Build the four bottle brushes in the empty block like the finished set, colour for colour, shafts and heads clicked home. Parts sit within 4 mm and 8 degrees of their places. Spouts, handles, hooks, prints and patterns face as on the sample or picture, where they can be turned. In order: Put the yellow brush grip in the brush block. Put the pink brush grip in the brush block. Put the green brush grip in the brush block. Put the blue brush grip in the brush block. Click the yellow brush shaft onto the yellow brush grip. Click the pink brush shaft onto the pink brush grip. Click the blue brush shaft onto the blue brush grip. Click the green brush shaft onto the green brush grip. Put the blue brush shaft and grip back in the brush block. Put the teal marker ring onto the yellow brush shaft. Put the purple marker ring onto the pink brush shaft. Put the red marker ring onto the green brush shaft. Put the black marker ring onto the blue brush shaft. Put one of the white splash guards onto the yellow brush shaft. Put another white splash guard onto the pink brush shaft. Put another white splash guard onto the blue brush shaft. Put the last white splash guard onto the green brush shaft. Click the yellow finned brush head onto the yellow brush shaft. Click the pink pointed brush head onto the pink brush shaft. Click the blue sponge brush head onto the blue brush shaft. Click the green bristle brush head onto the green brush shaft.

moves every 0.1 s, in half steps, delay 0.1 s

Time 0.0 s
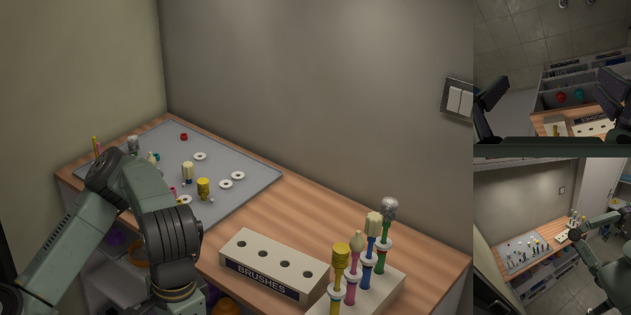C535 R473695395500600500442500582120e439667472

hold
B503501502
B512505506
B524510511
B535515517
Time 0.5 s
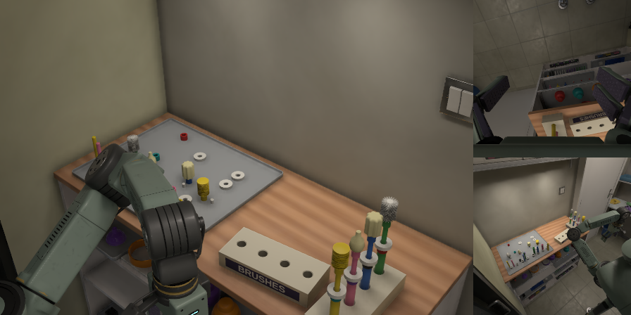C535 R474695398500600500441500581120e439667474

B545520523
B552523527
B558525529
B561527530
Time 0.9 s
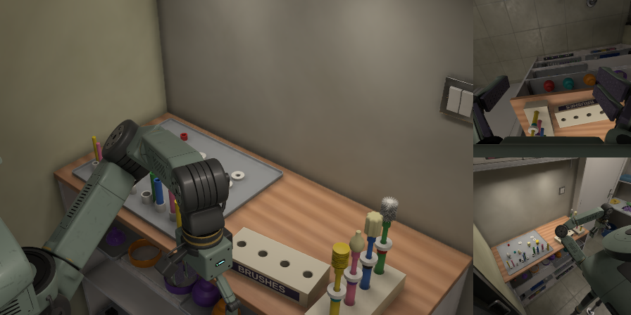C535 R483695426500600500436500577120e443667495

B561527530
B559526529
B555524528
B548521525
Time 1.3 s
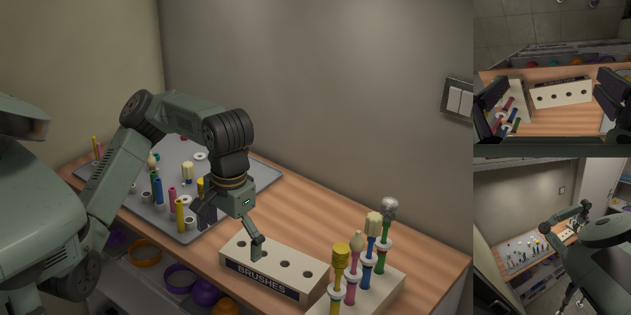C535 R492695461500600500429500571120e446667527

B539517520
B529512514
B518508509
hold
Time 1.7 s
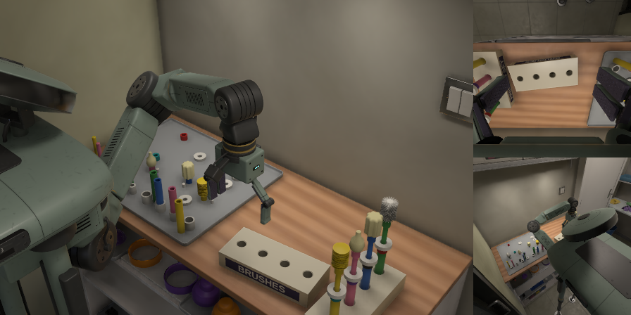C535 R496695485500600499426500567120e446667552

hold
hold
hold
hold
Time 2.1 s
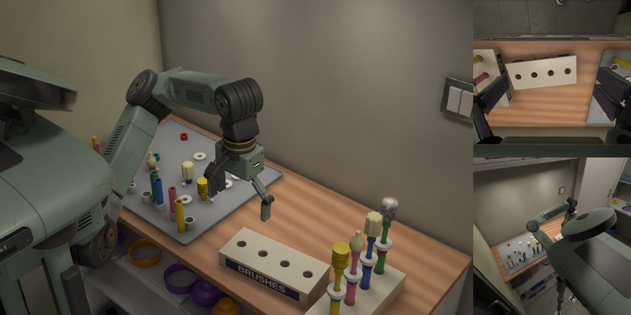C535 R496695484500600500426500567120e446667552

hold
hold
R494498507500500500460
R484498517500500500460
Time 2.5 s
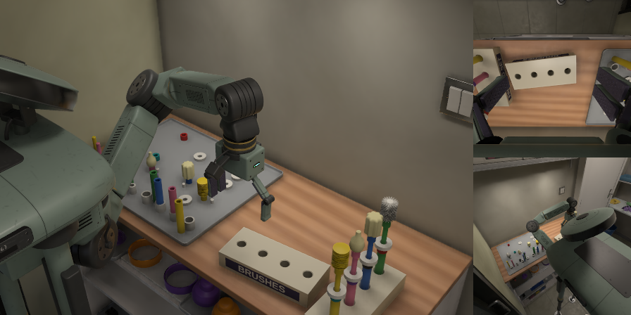C535 R496695485500600500426500567120e446667552

R468506536500502500460
R452518553500502500460
R439532569500502500460e427546546
R431540577500504502460e395538543
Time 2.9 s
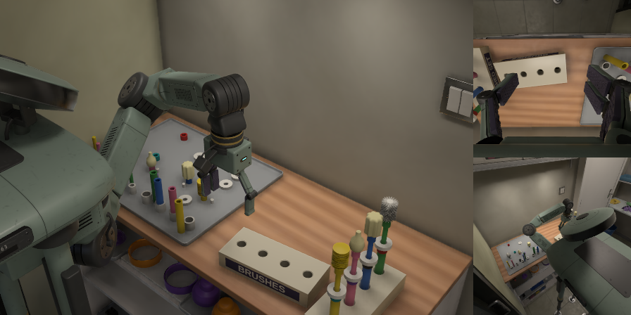C535 R489697493501600500426501568095e439671557

R428544581500504502460e371528532
R426544581502504500460e352516516
R426544581502506500463e343508498
R428544579e351514489
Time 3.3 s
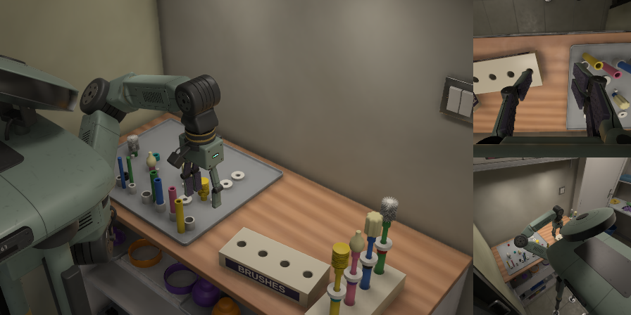C535 R474706510501600500428501570058e414678565

R434542572500504502500e369518481
R444538562e389514473
R457528548e414504470
R473516531e449502479
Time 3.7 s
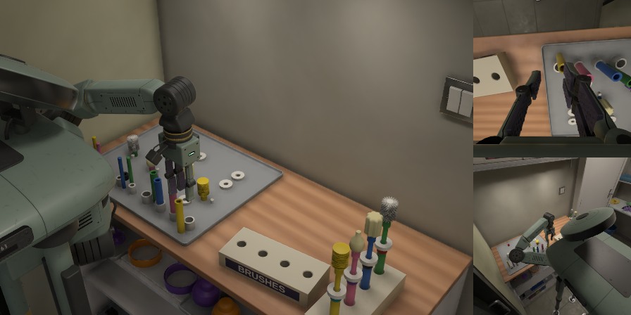C535 R461715525500600500430501571035e386682561

R487508516
hold
hold
hold
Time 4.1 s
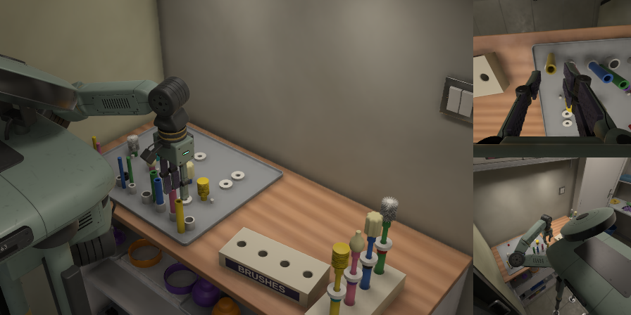C535 R459716528500600500430500571035e379683559

hold
R500512498
R501526496
R501542496
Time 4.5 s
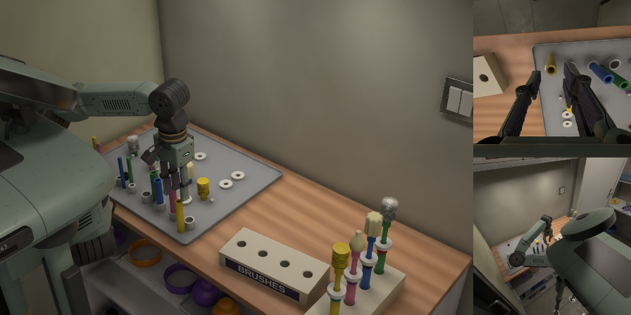C535 R459718527500600500430500571035e379683559

R500550498500502500500
R500548498
R500534498
R500518500
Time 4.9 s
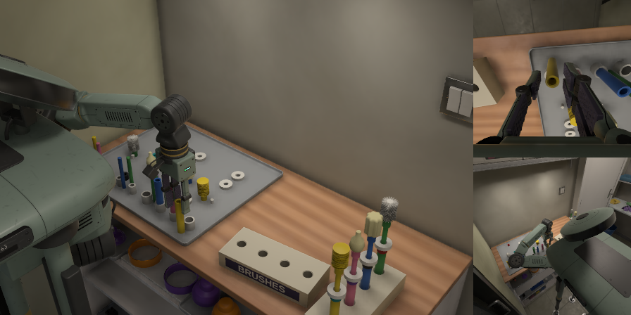C535 R459727527500600500431500572035e378688561

hold
hold
hold
R500500500500500500465
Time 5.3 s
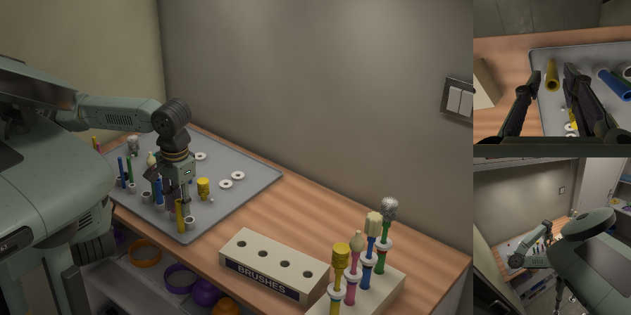C535 R459729527500600500431500572035e378689561

hold
hold
hold
hold
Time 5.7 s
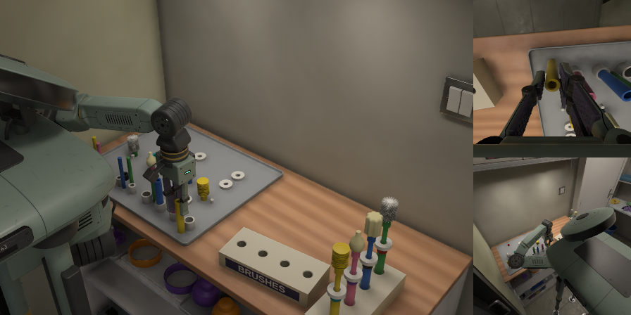C535 R459729527500600500431500572019e378689561

hold
hold
hold
R500492500
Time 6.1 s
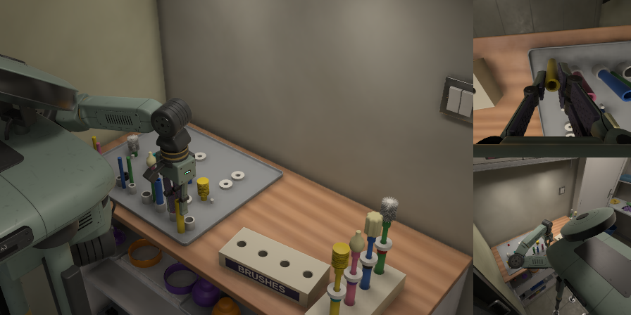C535 R459729527500600500431500572018e378689561

R500480500e499484494
R502462500
R502442498
R514434493
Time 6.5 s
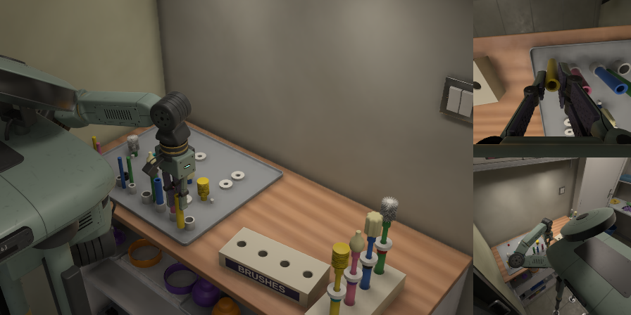C535 R459723527500600500431500572017e378686560

R530438482
R554454466e564440499
R573472454e582436497
R589488445e600444500
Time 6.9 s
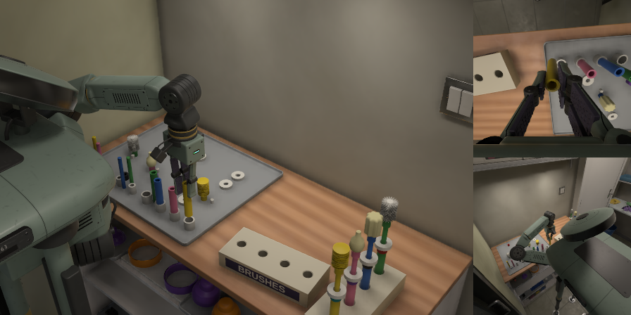C535 R467712522499600500431499572017e387677559

R594498442e620474511
R594506442e635504518
R594508442e636516512
R594510442e636522502
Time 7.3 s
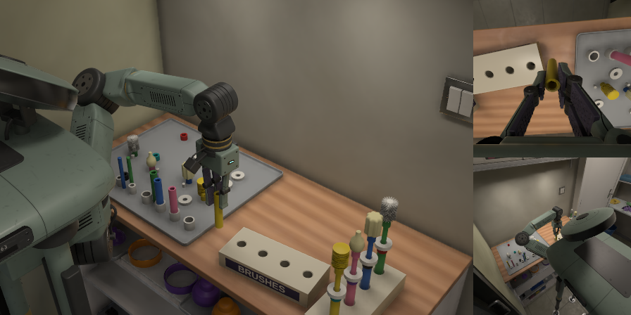C535 R486711510499600500431499572017e411670560

R596510440e629512488
R596510442e614502475
R596508442e617514469
R594510442e612518464
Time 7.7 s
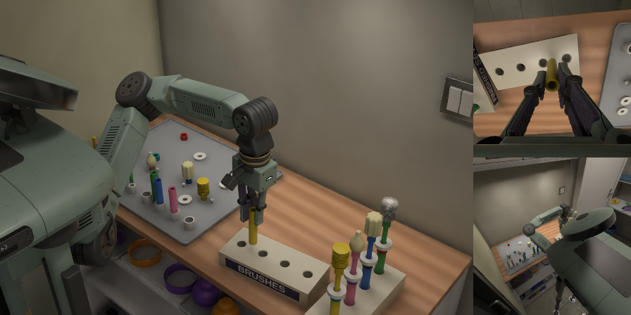C535 R508713495499600500431499572017e444672555

R596510442
R589508445
R582508450
R565508461
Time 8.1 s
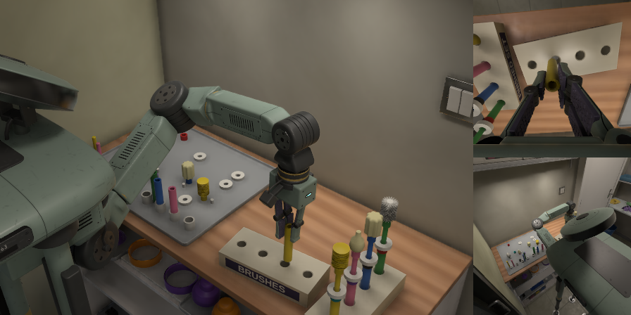C535 R524714485499600500431499572017e459673548

R547506473
R526504485
R511502494
hold
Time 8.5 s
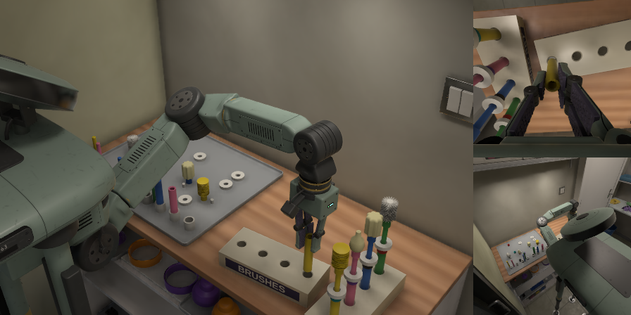C535 R532715479500600500431500572017e469673540

hold
hold
R500508502
R500516502
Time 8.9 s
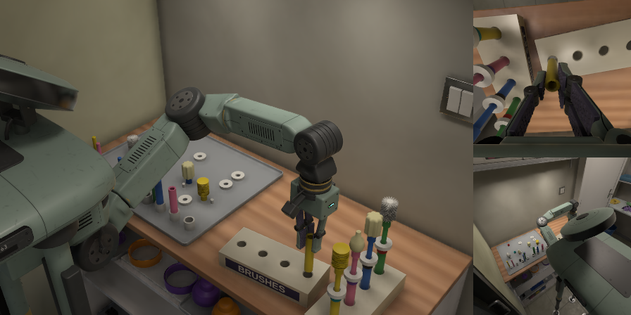C535 R532715480500600500431500572017e469673540

R500522502
R500522502
R498522500
R498526500
